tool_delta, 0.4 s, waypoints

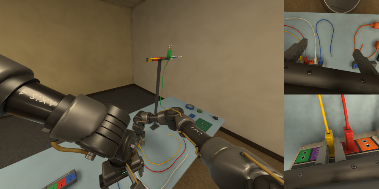R -41 708 529, -9 99 11, -80 0 -60, 13. L -62 426 168, 0 100 0, -90 0 -43, 110. Base. Head -25 26. Camera 756, 0 44 90, 100 0 0

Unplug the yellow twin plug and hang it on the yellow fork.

R536500492500500500487 L500501500 B500500500 E500501
